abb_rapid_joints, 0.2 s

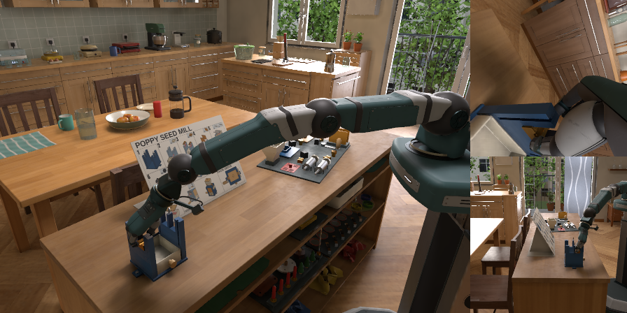R joints -16 83 31 27 -42, 832 212 912, 26 -35 -90, 65 75 -10, 8, tips 16 31 125, 15 65 126, 7 45 63. Torso joints 739. Base. Camera 522 883 1474, 9 -91 -42, -100 -10 1
MoveAbsJ [-16.2,83.0,30.9,27.1,-42.4], vmax, fine, tool0;
g_MoveTo 8.4;
Set_thumb [15.7,31.4,124.9];
Set_index [15.4,64.8,125.8];
Set_middle [6.6,44.7,62.5];
Set_torso [738.6];
Set_base [0.0,0.0,0.0];

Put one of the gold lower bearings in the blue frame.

MoveAbsJ [-16.2,83.0,30.8,27.2,-42.4], vmax, fine, tool0;
g_MoveTo 10.1;
Set_thumb [15.7,29.3,124.9];
Set_index [14.8,66.9,125.8];
